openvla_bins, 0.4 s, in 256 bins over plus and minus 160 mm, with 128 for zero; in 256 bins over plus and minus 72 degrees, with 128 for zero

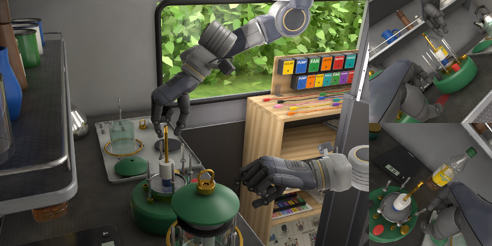R -36 20 761, -6 92 38, -92 10 -38, 13, tips 15 28 124, 15 67 126, 6 43 74, -10 40 66, -22 39 59. L 133 151 693, -64 68 36, 77 62 19, 29, tips 15 -16 124, 15 -77 125, 6 -44 74, -10 -40 66, -21 -39 59. Base. Camera 503, 0 -92 -40

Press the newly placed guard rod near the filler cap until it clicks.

128 131 128 127 128 128 34 128 128 128 128 128 128 128 128 128 128 128 128 128 128 128 128 128 128 128 128 128 76 128 128 128 128 128 128 128 128 128 128 128 128 128 128 128 128 128 128
